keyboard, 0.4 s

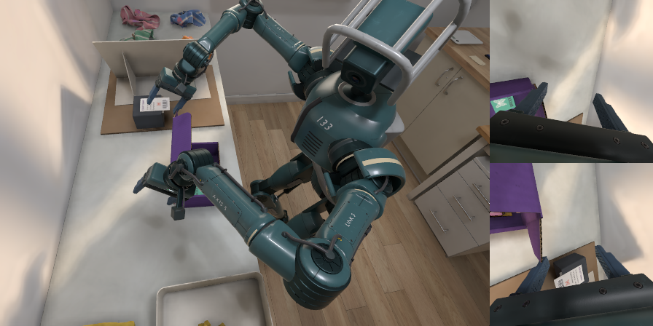R -215 606 652, -55 82 -18, -79 -58 -20, 82. L -176 610 316, -56 82 7, -82 -57 3, 82. Base. Camera 815, 8 81 58, 99 -10 0

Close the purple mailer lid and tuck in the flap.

R> d17 s5 x1 L> d17 w9
